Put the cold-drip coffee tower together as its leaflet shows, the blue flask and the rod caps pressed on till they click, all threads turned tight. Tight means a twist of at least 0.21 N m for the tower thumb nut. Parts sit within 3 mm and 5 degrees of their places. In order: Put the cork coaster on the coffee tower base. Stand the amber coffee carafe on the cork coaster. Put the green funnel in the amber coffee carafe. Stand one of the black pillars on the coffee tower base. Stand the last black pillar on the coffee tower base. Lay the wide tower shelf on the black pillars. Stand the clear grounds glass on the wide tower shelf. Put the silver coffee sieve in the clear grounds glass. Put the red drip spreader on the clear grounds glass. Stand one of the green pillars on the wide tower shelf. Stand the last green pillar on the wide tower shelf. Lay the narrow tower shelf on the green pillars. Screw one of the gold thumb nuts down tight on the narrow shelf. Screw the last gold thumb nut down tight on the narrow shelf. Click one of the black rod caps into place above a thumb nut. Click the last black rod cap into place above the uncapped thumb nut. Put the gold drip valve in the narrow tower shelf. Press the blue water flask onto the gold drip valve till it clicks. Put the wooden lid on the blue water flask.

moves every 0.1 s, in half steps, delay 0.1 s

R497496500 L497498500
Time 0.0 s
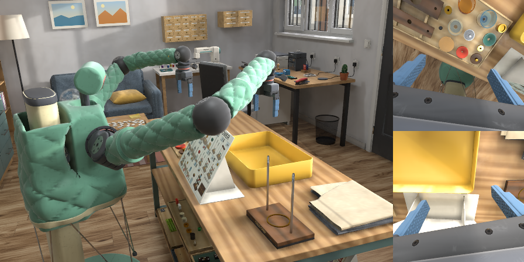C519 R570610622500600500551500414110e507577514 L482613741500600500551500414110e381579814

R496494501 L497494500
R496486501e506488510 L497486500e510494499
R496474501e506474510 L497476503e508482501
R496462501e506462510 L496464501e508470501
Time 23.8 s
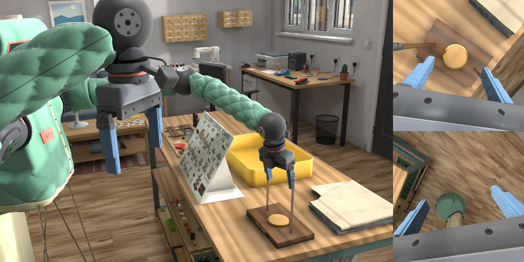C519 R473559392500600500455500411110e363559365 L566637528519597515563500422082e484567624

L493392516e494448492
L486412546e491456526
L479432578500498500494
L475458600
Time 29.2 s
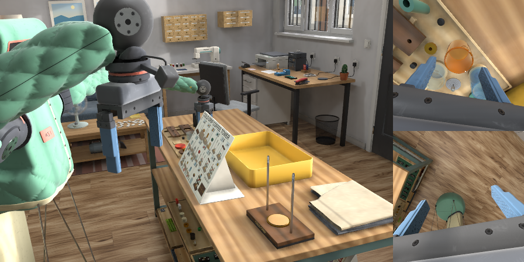C519 R473559393500600500455500411110e363559365 L507662756501600500577500436076e383581751

hold
L499516498
L500536497
L499546498
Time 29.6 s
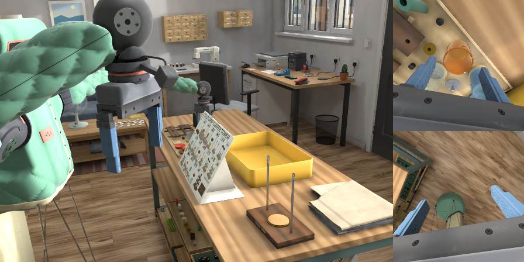C519 R473559393500600500455500411110e363559365 L507666756500600500577500436076e384582750

L498542501
L497532500
L499518498500500500500e520496496
L497508500
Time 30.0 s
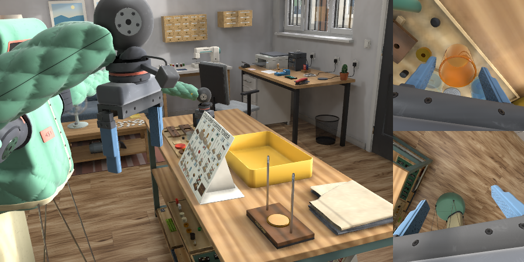C519 R473559393500600500455500411110e363559365 L507674756500600500577500436076e385583750

hold
hold
L499496498500500500460
L499496498500500500460
L499496498500500500460
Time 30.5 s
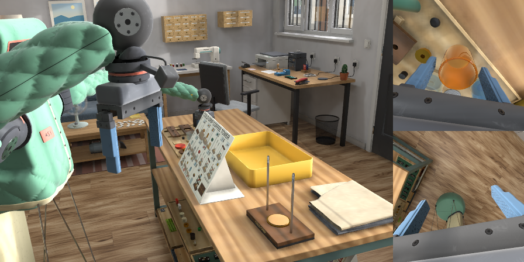C519 R473559393500600500455500411110e363559365 L508674756500600500577500436071e386583750

L499496498500500500460
L499496498500500500490
L499496498500500500490
L497494500500500500490
L497482500
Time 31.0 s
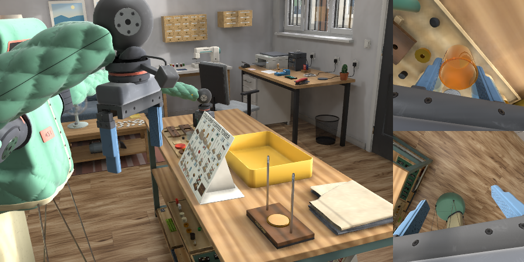C519 R473559393500600500455500411110e363559365 L508674756500600500577500436057e386583750

L499468498
L499466498
L497472500
L497482500
